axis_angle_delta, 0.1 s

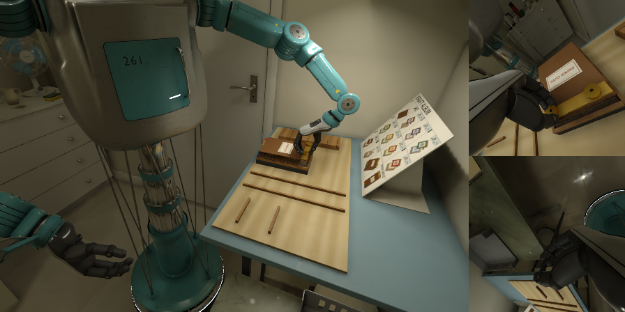R 370 -242 116, 70 72 -2, -4 1 -100, 24, tips 15 27 124, 21 67 125, 5 66 125. L 351 449 92, 1 0 -100, 80 60 0, 17, tips 15 -31 125, 24 -61 125, 6 -63 125. Base. Camera 741 -268 540, -64 57 -52, 67 74 -1

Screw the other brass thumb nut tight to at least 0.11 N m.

right position: 0.0 0.0 0.0; gripper: 2.5; thumb: 0.0 0.0 0.0; index: 0.0 0.0 0.0; middle: 0.0 -0.1 0.0
left position: 0.0 -0.1 0.0; rotation: 0.01 0.12 -0.99 2.6; gripper: 0.2; thumb: 0.0 -1.1 -0.3; index: -0.1 0.5 -0.1; middle: 0.0 0.4 -0.1
